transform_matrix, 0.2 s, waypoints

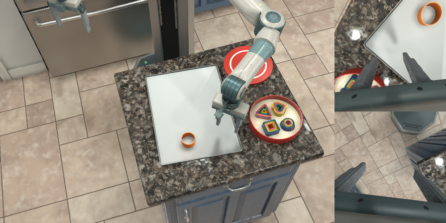R 469 -229 235, 0 0 -100, 0 100 0, 128. L 669 519 91, 0 0 -100, -16 -99 0, 67. Base. Camera 1483 633 1481, -49 -22 -84, -33 94 -6
right matrix: -1.000 0.001 -0.002 0.469 0.001 1.000 -0.001 -0.229 0.002 -0.001 -1.000 0.235; gripper: 0.128
left matrix: 0.988 -0.156 -0.003 0.669 -0.156 -0.988 -0.004 0.519 -0.002 0.004 -1.000 0.091; gripper: 0.067
base: 0.000 0.000 0.000

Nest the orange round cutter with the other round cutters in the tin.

right matrix: -1.000 0.001 -0.001 0.469 0.001 1.000 0.001 -0.229 0.001 0.001 -1.000 0.235
left matrix: 0.988 -0.156 -0.001 0.702 -0.156 -0.988 -0.005 0.456 0.000 0.005 -1.000 0.090
